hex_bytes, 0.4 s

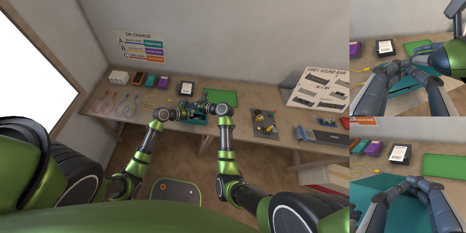R 164 689 527, -7 64 77, 100 -1 9, 0, tips 0 -4 144, 12 6 146, -12 4 146. L 96 654 473, 46 47 75, 85 0 -52, 0, tips 0 1 143, 12 -3 145, -12 -2 146. Base. Camera 874, 0 86 52, 100 0 0

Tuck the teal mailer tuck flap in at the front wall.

7FD7FF7F4800800800FFF8008008008008008008008008007F880480D800800800FF680087E83E80079D83180079C83F800800800
